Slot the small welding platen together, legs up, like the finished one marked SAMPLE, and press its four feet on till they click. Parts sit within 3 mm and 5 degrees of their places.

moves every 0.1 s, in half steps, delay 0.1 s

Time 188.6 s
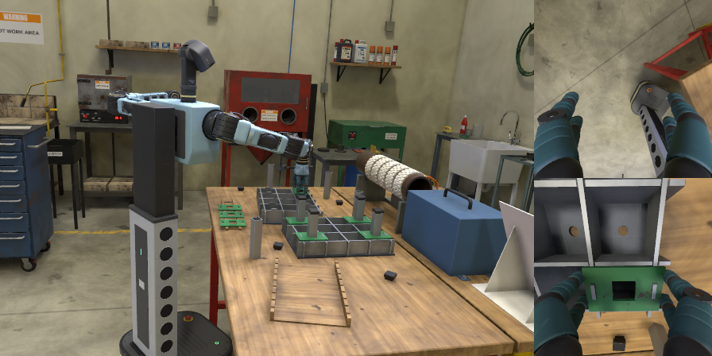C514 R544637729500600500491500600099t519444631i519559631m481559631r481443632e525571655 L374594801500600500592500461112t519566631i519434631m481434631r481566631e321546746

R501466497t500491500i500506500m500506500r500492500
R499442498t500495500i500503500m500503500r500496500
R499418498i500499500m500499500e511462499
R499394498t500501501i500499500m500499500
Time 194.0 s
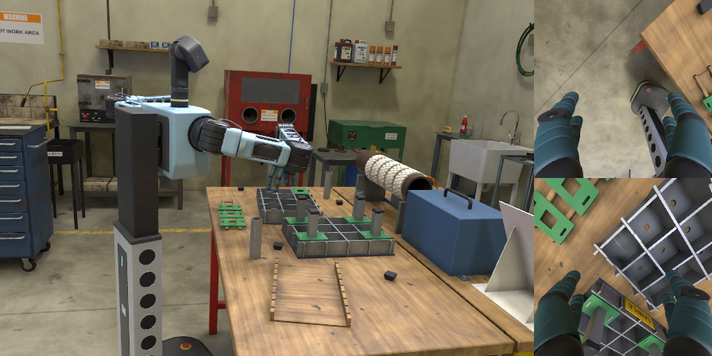C514 R516613661501600500560499580111t519436631i519564631m481564631r481435632e526566585 L394594753500600500586500449112t519566631i519434631m481434631r481566631e335546705

R389538504501552502500
R389538504501552502500
R389538504501552502500
R389538504501550502500
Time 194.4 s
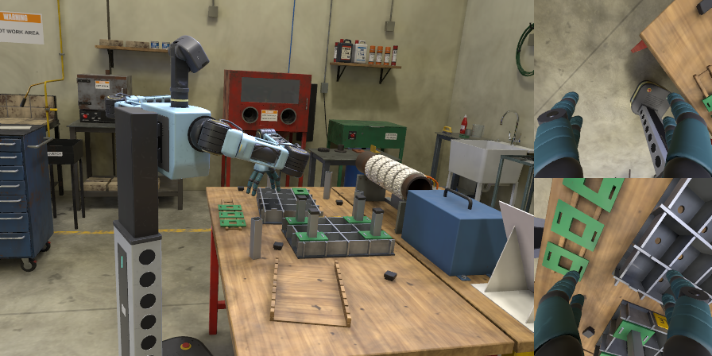C514 R498619662501600500581499559112t519435631i519565631m481564631r481435632e523572590 L394594753500600500586500449112t519566631i519434631m481434631r481566631e335546705

R389540504501550502500m500501500
R393544503501548502500e463538544
R402550503501546502500e462538541
R420554500501538502500
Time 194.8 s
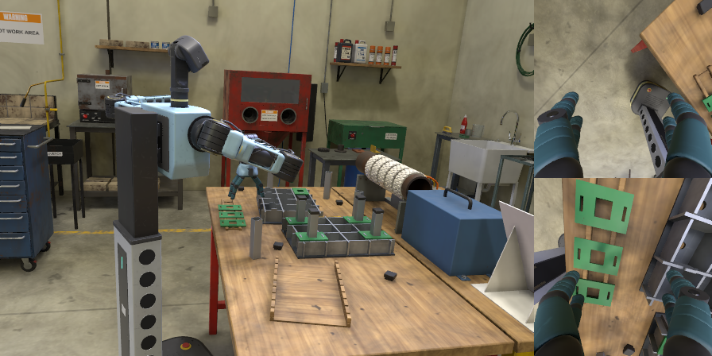C514 R480626663501600500594499534112t519435631i519565631m481565631r481435632e518578597 L394594753500600500586500449112t519566631i519434631m481434631r481566631e335546705

R443556501501528502500
R466550499
R481540498502508499500
R492526497
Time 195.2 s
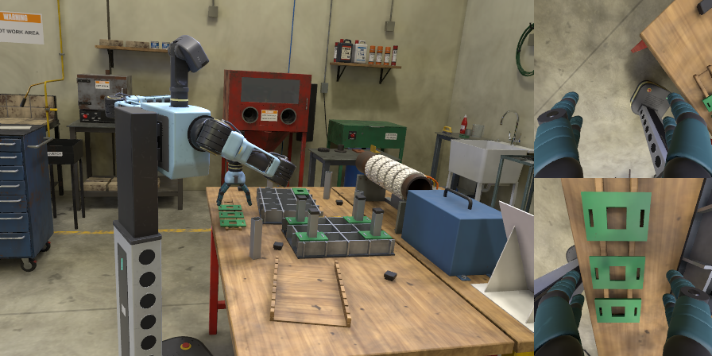C514 R470635664500600500599500517112t519435631i519565631m481565631r481435632e513584601 L394594753500600500586500449112t519566631i519434631m481434631r481566631e335546705

R496512497
hold
hold
hold
